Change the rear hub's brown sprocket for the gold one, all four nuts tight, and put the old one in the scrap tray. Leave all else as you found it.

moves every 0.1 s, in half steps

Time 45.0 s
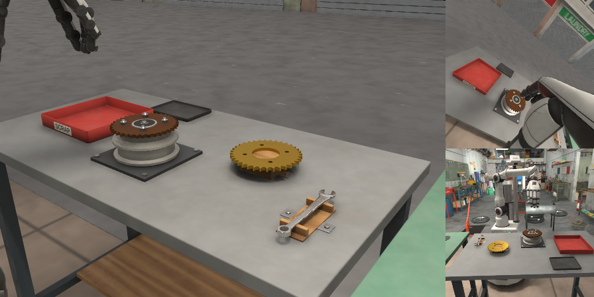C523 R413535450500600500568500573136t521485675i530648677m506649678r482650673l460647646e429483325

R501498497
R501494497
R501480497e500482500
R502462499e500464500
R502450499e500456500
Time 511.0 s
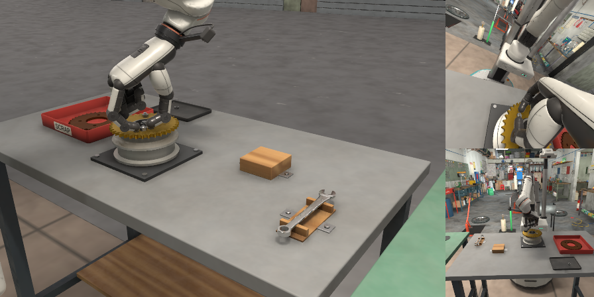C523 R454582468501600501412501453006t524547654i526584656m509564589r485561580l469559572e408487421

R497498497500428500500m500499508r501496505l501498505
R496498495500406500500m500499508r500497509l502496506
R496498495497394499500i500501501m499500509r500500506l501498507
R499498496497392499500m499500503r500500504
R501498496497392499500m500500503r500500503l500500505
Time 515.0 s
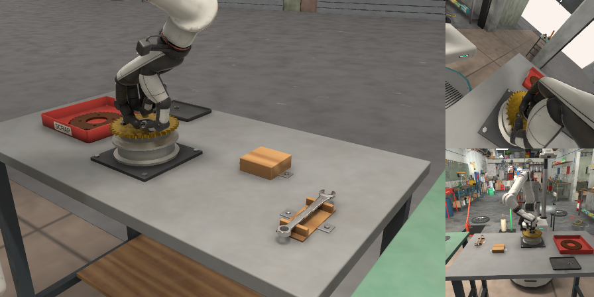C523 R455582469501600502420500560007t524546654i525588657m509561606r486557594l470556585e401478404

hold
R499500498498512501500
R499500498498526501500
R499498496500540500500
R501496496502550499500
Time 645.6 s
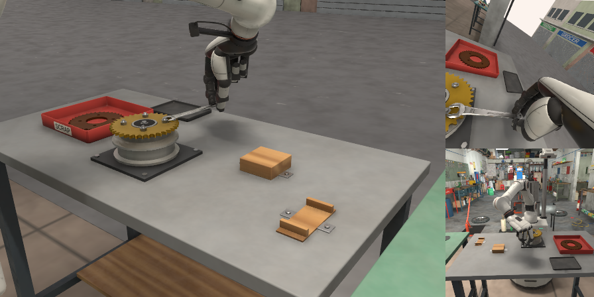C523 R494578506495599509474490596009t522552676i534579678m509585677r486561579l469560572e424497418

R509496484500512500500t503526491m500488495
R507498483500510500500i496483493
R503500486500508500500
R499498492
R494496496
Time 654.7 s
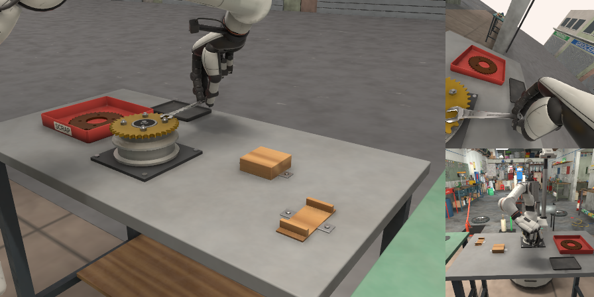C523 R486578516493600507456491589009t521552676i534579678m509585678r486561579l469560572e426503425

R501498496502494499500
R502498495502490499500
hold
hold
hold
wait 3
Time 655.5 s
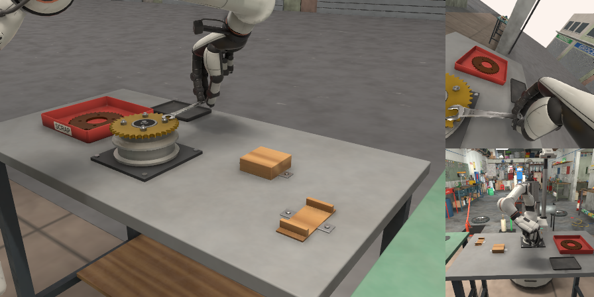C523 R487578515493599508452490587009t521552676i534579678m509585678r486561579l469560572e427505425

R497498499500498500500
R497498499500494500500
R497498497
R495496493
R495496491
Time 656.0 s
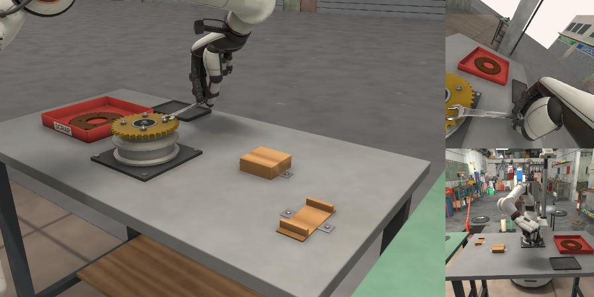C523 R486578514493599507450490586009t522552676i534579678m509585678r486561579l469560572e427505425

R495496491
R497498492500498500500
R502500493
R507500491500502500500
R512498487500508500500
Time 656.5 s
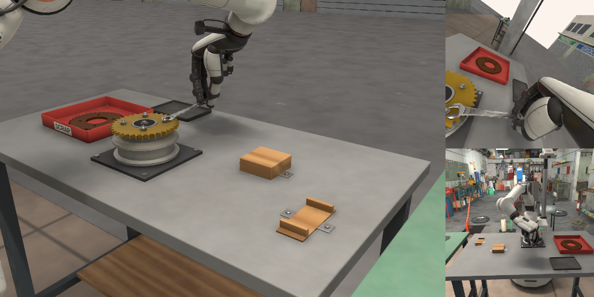C523 R487578513493599507450490586009t522552676i534579678m509585678r486561579l469560572e427505424

R515496484500514500500
R517498481500518500500t504521493i497487495m499490496
R516498479500518500500t504524491i496485494m499489495
R513496478500518500500t505526490i496484493m499488494
R511498479502518499500
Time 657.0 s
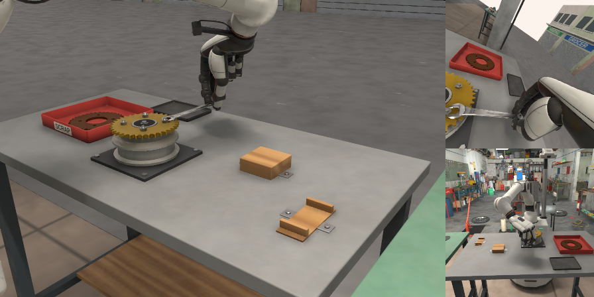C523 R492577508494599509466490593008t521552676i534579678m508585678r486561579l469560572e426500420

R508498482502516499500t505526490
R502498489500510500500
hold
hold
Rt504520493i497487495m500491496
Rt504517495i498488496m500492497
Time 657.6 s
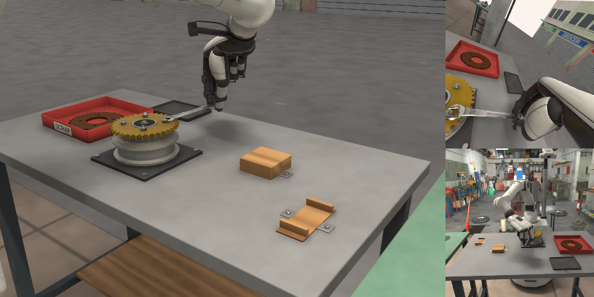C523 R493578506495599509471490595008t521552676i534579678m508585677r486561579l469560572e424497418

hold
R497498497t504518494
Rt504519493i496487495m500491496
Rt504522492i496486494m500489495
Rt505526490i496483493m500487494
R494498496t504520493i497487495m500490496
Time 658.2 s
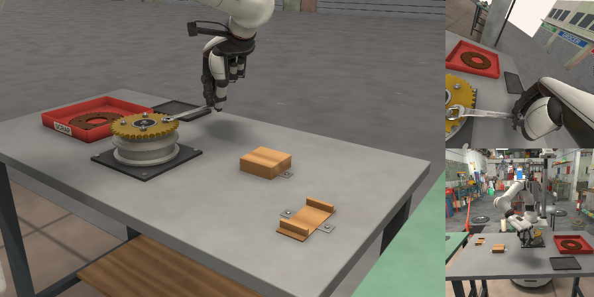C523 R493578506495599509471490595008t521552676i534579678m509585678r486561579l469560572e424497418

R489498493t504519493m500491496
R488500491t505522492i496486494m500490495
R494502489t505525491i496484494m499488495
R506502481500510500500t506526490m499487494
R515496471500524500500t505520493i497487495m500490496
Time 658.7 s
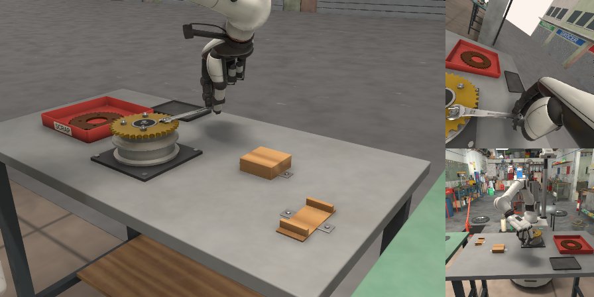C523 R493578503495599509477490597008t521552676i533579678m508585678r486561579l469560572e422495416

R523494458500538500500
R527496446500548500500t506523492i497485494m500488495
R526498431500556500500t506526490i497483493m499487494
R520498425499562498500
R512498421499562498500
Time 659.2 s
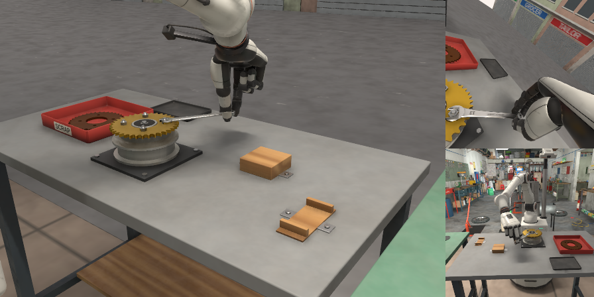C523 R500578489499599511520489597008t521553676i535579678m508585678r486561579l469560572e411483406

R503496420499562498500m500487494
R494498424497558499500
R487498435497550499500
R484498444497544499500
R483498453497538499500
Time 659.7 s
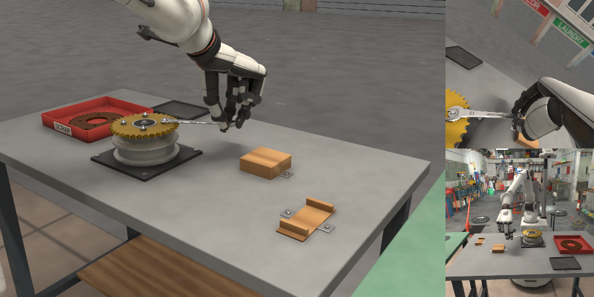C523 R499578469505599511568489572008t521553675i535579678m508585678r486561579l469560572e394474396

R482498462497532499500
R481498466496526499500
R483498472496522501500
R485498476498520501500
R483500476498518501500
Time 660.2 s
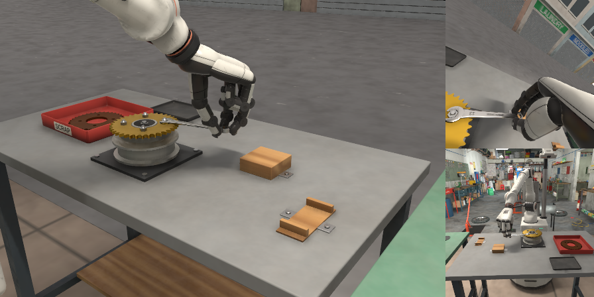C523 R496578462507599509583489555008t521553675i535579678m509586678r486561579l469560572e384472393

R484498478498516501500
R484500480498516501500
R486498484498516501500
R484498485498514501500
R484498485498514501500
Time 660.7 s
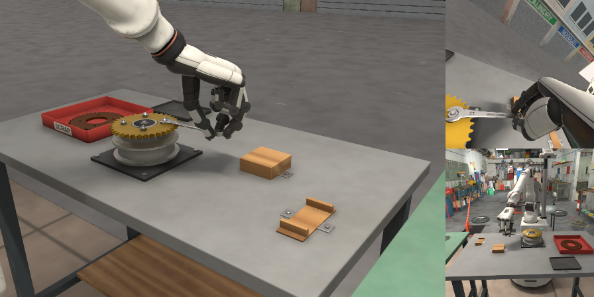C523 R493578457508599508590489542008t521553675i535579678m509586678r486561579l469560572e379471391

R484500485500514500500
R484500485500514500500t506524491i495482493m500486494
R481498483498514501500
R481498483498516501500
R479500484498518501500
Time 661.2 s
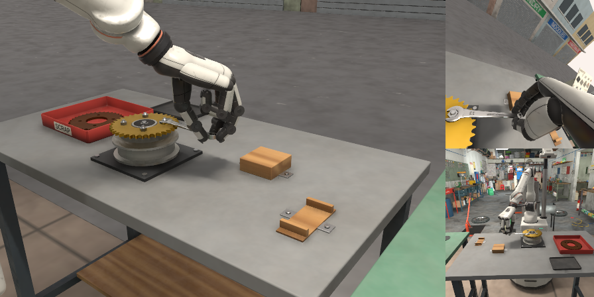C523 R489578454509599507595489529008t522553675i535580679m509586678r486561579l469560572e374470389

R477498485498518501500
R475498484498520501500
R470500481499524503500
R463500479498530501500
R456500478498536501500
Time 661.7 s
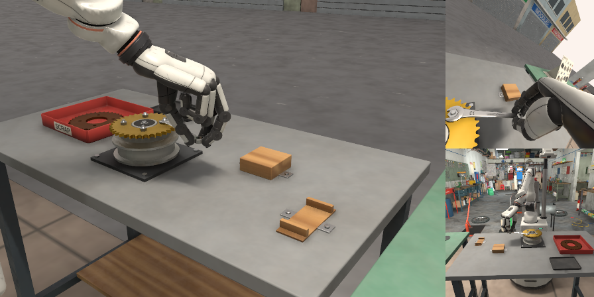C523 R482578449510599504599489506008t522554675i535580679m509587678r486561579l469560572e369470386

R450498480500540500500
R446500481499540503500
R452500485499536503500
R459500492499530503500t507523492i495480492m499484493
R464500494499524503500
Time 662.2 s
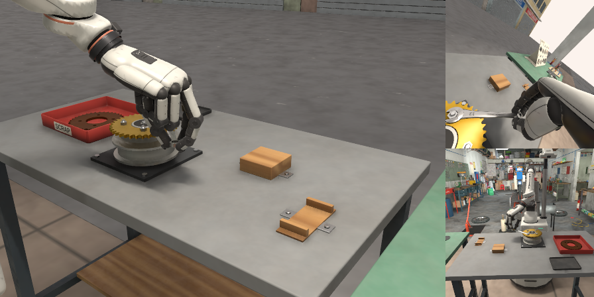C523 R472578445512599501596489474008t522554675i535580679m509587678r486561579l469560572e366470383

R471500496499518503500
R480500499499510503500
hold
hold
R489498500501504502500
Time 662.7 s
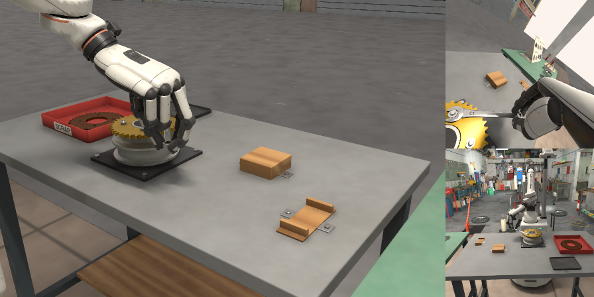C523 R469578444511599500594489468008t522554676i535581679m509587678r486561579l469560572e366470383

R485498499501508502500
hold
R492500501
hold
hold
R489500500501504502500
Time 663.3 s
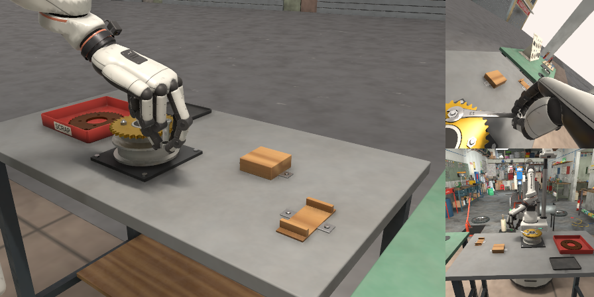C523 R468578444511599500593490465008t522554676i535581679m509587678r486561579l469560572e366470383

R485500501501508502500
R487500500
R492498501498502501500
hold
hold
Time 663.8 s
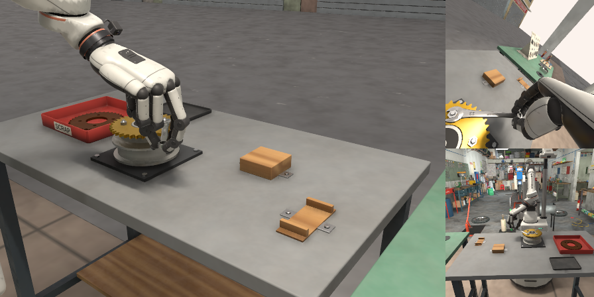C523 R467578444511599499592490462008t522554676i535581679m509587678r486561579l469560572e367470383

R489500500501504502500
R485500501501508502500
R485500501
hold
hold
hold
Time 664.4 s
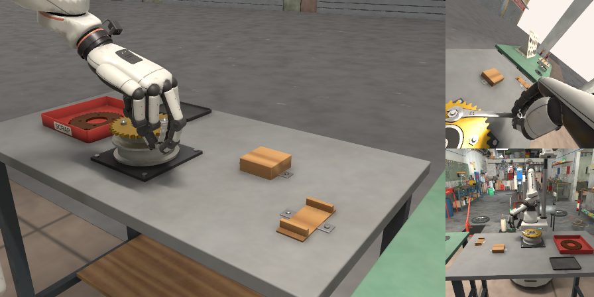C523 R466578444510599499591490459008t522554676i535581679m509587678r486561579l469560572e367470383

R490500502500504500500
R485500501500508500500
hold
Rt507522492i494479491
hold
hold
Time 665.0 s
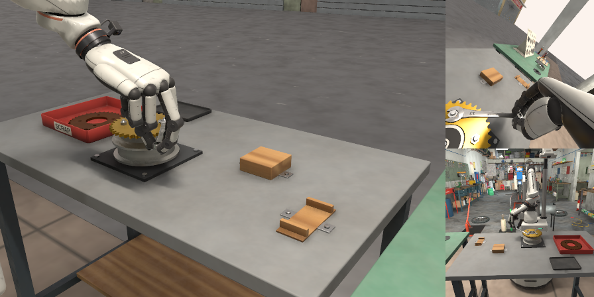C523 R465578444511599498590490457008t522554676i534581679m509587678r486561579l469560572e367470384

R489498500501504502500
R485498499501508502500
hold
hold
R492500501
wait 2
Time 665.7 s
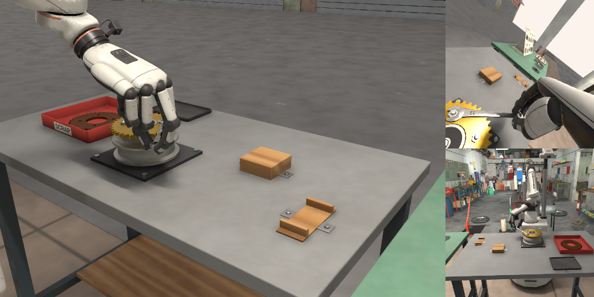C523 R463578444510599498588490454008t522554676i534581679m509587678r486561579l469560572e367470384

R489498500500506500500
R485498501500508500500
R487500500501506502500
hold
hold
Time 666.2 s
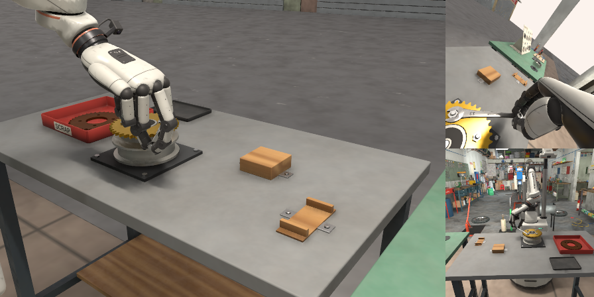C523 R462578444510599498587490451008t522554676i534581679m509587678r486561579l469560572e368470384

R487500500500504500500
R485500501500508500500
R487500500
hold
hold
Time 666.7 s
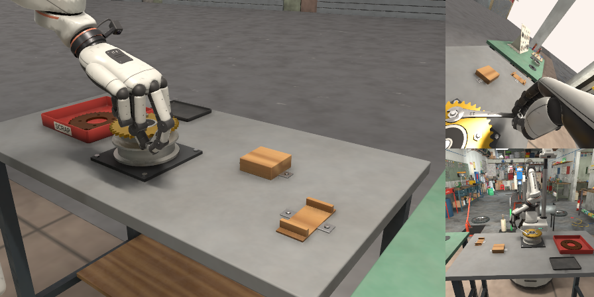C523 R461578444511599498585490449008t522554676i534581679m509587678r486561579l469560572e368470385

R487500500501506502500
R484498502501508502500
hold
hold
R492500501
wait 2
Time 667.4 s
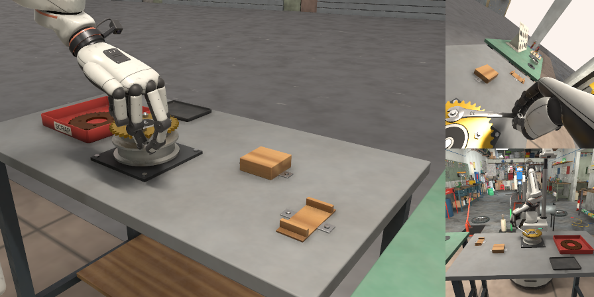C523 R460578444510599497584490446008t522554676i534581679m509587678r486561579l469560572e368470385

R488500502500506500500
R485500501500508500500
R487500500501506502500
hold
hold
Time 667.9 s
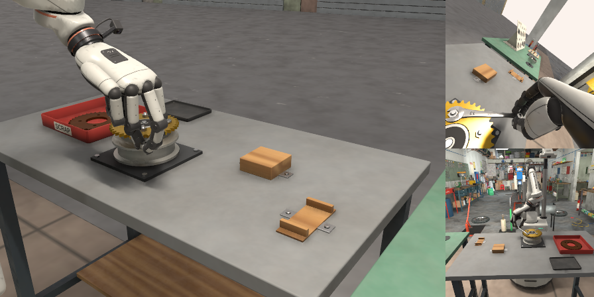C523 R459578444510599497582490444008t522554676i534581679m509587678r486561579l469560572e369470386

R488498502500506500500t508521492i496480491m499483492
R484498504500508500500
R488500502501506502500
hold
R492498503
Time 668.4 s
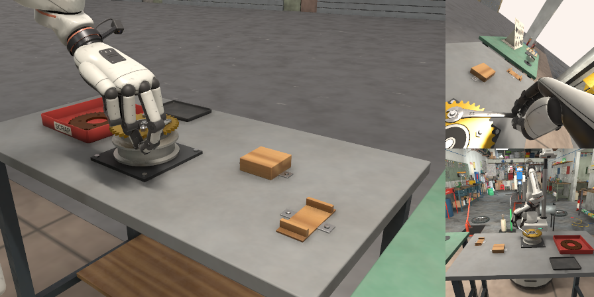C523 R458578444510599497580490441008t522554676i535581678m509587678r486561579l469560572e369470387

hold
hold
R488498502500504500500
R484498504500508500500
hold
R491500503
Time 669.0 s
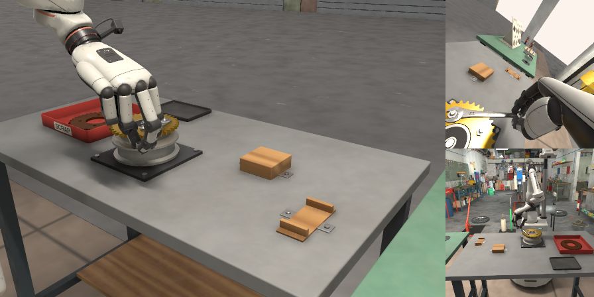C523 R457578445510599496578490438008t522554676i535581678m509587678r486561579l469560572e370470387

hold
hold
R489498504501506502500
R484498504501508502500i494479491
hold
hold
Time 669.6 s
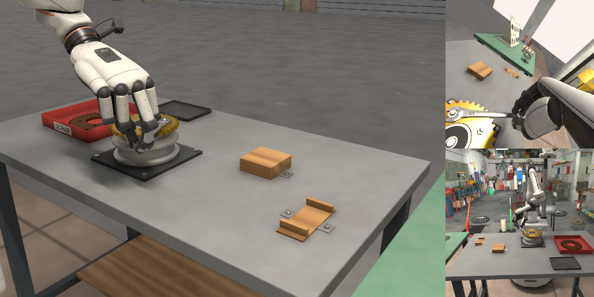C523 R456578445510599496576490436008t522554676i534581678m509587678r486561579l469560572e370470388

hold
R489500504500506500500
R485500505500508500500
R487498505503506501500
R491498503503504501500
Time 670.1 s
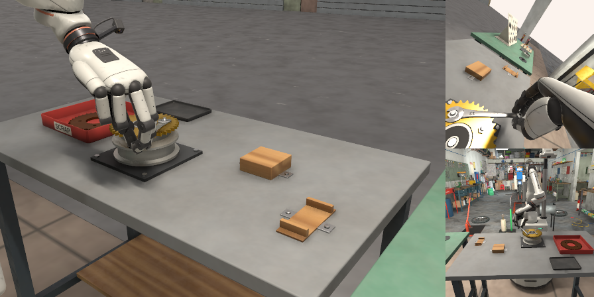C523 R454578445510599496574490434008t522554676i534581678m509587678r486561579l469560572e371470389

hold
hold
R498498501500496500500
R504498499500492500500
R508498497501492502500
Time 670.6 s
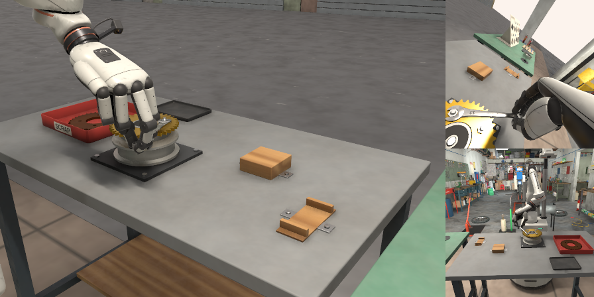C523 R455578445510599496577490437008t522553676i534580678m509586678r486561579l469560572e370470388

R508498497501492502500
R507498495500494500500
R504498494
R502498493t507524491i496482493m499486494
R500498489
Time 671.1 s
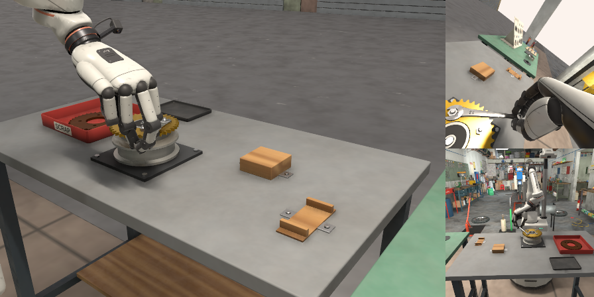C523 R457578444509600497579491440008t522551676i534578678m509583677r486561579l469560572e369470386

R501498485500500500500
R499500479
R500498477
R500496477499502498500
hold
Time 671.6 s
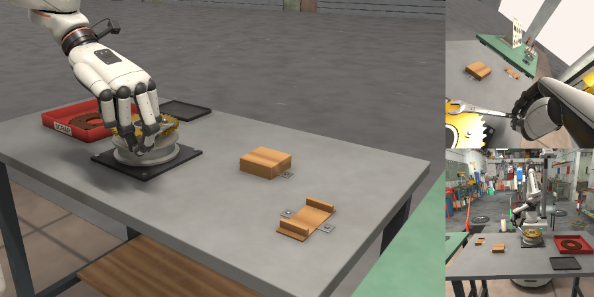C523 R457577440510599497579491440008t524551676i534578678m508582677r486561579l469560572e367470383

Rt505526491m500489495
Rt503524492i496484494m500492496
Rt502518494i497487494m500495497
hold
Ri497486494
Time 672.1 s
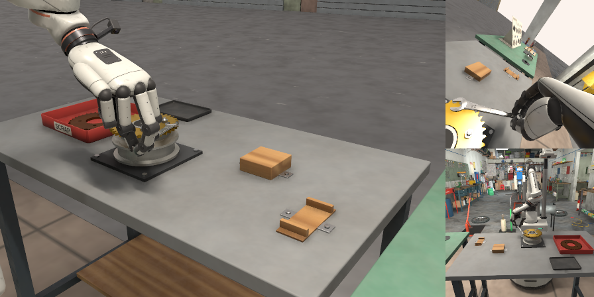C523 R457577440510599497579490440009t524551676i534579678m508583677r486561579l469560572e367470383

Rt501518494
R502500499
hold
hold
hold
R515490495500476500500
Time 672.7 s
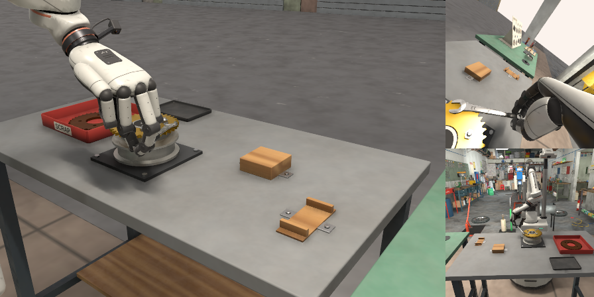C523 R457577440510599497579490440009t523551676i534579678m508583677r486561579l469560572e367470383

R533484490498452501500
R545486488498448501500t502520493i497485495m500492497
R551492494499456498500t502523492i496484494m500491496
R556496501501460497500t502526490i496483493m500490495
R560496506501458497500
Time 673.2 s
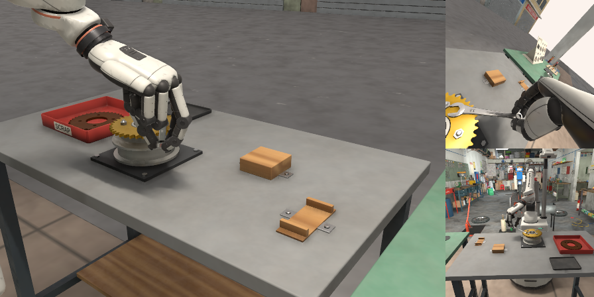C523 R468575439509600499596491474009t523551676i534579678m509583677r486561579l469560572e361471379

R558498509501460497500
R555498512503460497500
R548498515503464497500
R542496515503470497500
R535496515501476497500
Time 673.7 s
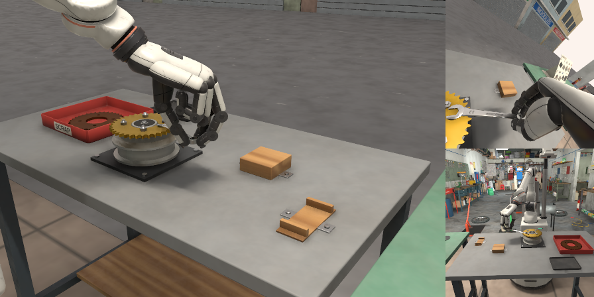C523 R483575443509600503599491513008t522551676i534578678m509584677r486561579l469560572e366470384

R528496511501480497500
R523496511501480497500
R521496511501482497500
R519498512501486497500
R519498510502486499500
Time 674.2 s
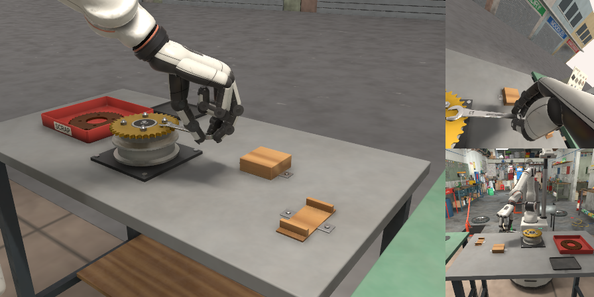C523 R489575447509599504595490529008t522551676i534578678m509584677r486561579l469560572e371470387

R517500511502486499500
R515498512502486499500
R513498512502488499500
R515498512502488499500
R513498512502486499500
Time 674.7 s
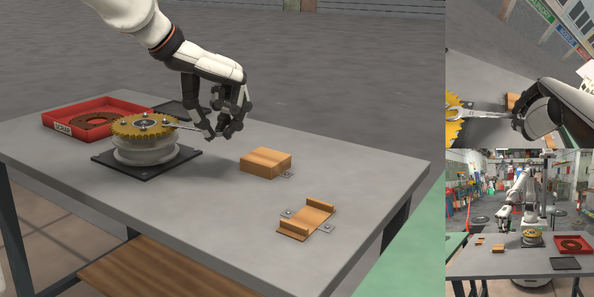C523 R494575450509599506590490541008t522551676i534578678m509584677r486561579l469560572e376470389

R514498514502484499500
R514498516502484499500
R515500518502484499500
R516498522502482499500
R518498525502480499500
